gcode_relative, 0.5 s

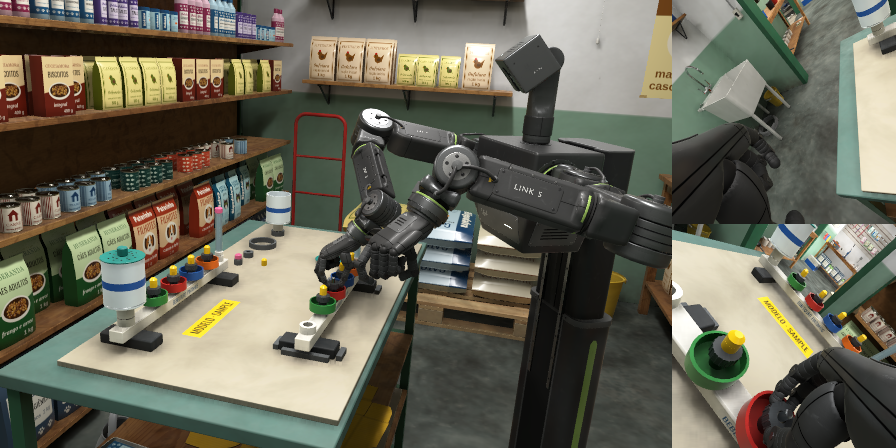R 516 2 102, 0 0 -100, 96 -27 0, 18, tips 10 22 104, 20 51 105, 3 55 105, -9 36 47, -18 35 42. L 531 407 264, 0 -1 -100, -98 -20 1, 28, tips 13 -11 90, 13 -67 92, 5 -37 62, -9 -34 55, -18 -33 50. Base. Camera 814 1207 598, -23 -93 -28, -97 23 5

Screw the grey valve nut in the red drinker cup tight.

T1 G91 G1 X-0.5 Y0.6 Z-1.4 A0.1 B0.0 C-0.7 S3.3
T2 G91 G1 X0.0 Y0.0 Z0.0 A0.0 B0.0 C0.0 S28.7
